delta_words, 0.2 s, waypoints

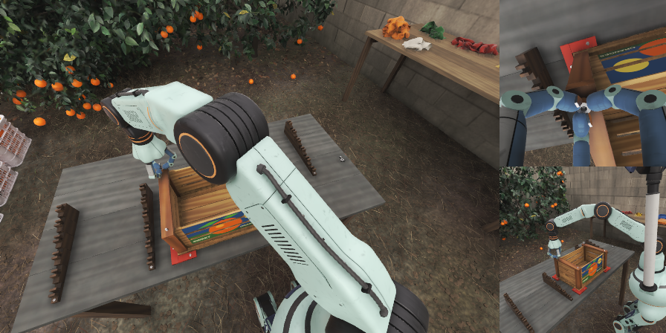R -303 538 407, 0 100 0, 89 0 -45, 9, tips 0 -11 132, 12 7 132, -12 5 130. Base. Head -18 52. Camera 721, 0 79 62, 100 0 0

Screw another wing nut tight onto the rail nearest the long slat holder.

R right 1 up 2 near 1 tipaway 0 open 10t500491500i507504500m493504500 B500500500 E500500
